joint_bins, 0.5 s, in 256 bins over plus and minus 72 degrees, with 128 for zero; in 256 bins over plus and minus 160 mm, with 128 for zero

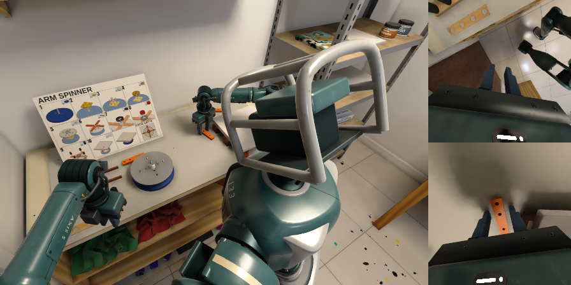R joints 70 66 -75 96 -98 87 43, 456 -379 26, 0 1 -100, -25 -97 0, 40. L joints 122 54 -109 117 -70 89 -8, 389 220 188, 0 0 -100, -92 -38 0, 22. Torso joints 342. Base. Camera 41 331 771, 31 -63 -71, -87 -49 5

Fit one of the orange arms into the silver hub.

128 128 128 128 128 127 128 31 128 128 128 128 128 128 128 51 128 128 128 128
